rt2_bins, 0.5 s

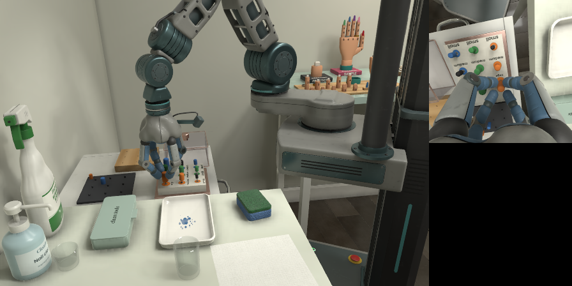R 425 286 73, 0 0 -100, 45 90 0, 21, tips 0 -20 156, 19 0 156, 0 21 157, -20 0 156. Base. Camera -20 951 485, 38 -84 -40, -92 -39 -4

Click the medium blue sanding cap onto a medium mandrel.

0 176 133 147 127 128 110 215 128 128 128 128 128 128 128 128 129 128 128 128 128 128 128
